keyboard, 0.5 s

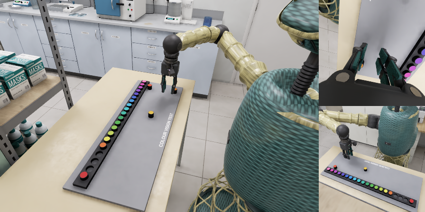R 71 549 889, 0 100 0, -97 0 25, 36. Camera 1486, 3 60 80, 100 -4 0

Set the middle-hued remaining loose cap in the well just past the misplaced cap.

> d35 f5 w46
